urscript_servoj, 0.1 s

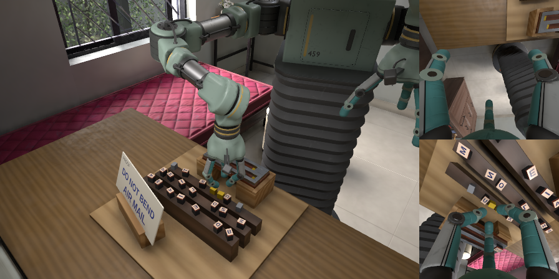R joints 88 40 -99 96 -122 97 -48, 517 -214 125, -1 -1 -100, -24 -97 1, 25, tips 0 -13 147, 21 12 147, -21 12 147. L joints 115 29 -97 102 -104 111 -54, 463 110 344, 0 0 -100, 0 -100 0, 142, tips 0 82 147, 71 -41 147, -71 -41 147. Torso joints 404. Base. Camera 1075 -83 659, -78 -24 -58, -30 95 0
servoj([1.5355, 0.6897, -1.7233, 1.6810, -2.1284, 1.6892, -0.8441]) # right
rq_move(210) # right
set_thumb([0.000, -0.013, 0.147]) # right
set_index([0.021, 0.012, 0.147]) # right
set_middle([-0.021, 0.012, 0.147]) # right
servoj([2.0090, 0.5025, -1.6906, 1.7801, -1.8064, 1.9322, -0.9377]) # left
rq_move(0) # left
set_thumb([0.000, 0.082, 0.147]) # left
set_index([0.071, -0.041, 0.147]) # left
set_middle([-0.071, -0.041, 0.147]) # left
set_torso([0.404])
set_base([0.000, 0.000, 0.0000])

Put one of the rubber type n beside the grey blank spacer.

servoj([1.5330, 0.5699, -1.7284, 1.4490, -2.0863, 1.6617, -1.0118]) # right
rq_move(209) # right
set_thumb([0.000, -0.014, 0.147]) # right
servoj([2.0094, 0.5033, -1.6897, 1.7816, -1.8059, 1.9322, -0.9367]) # left
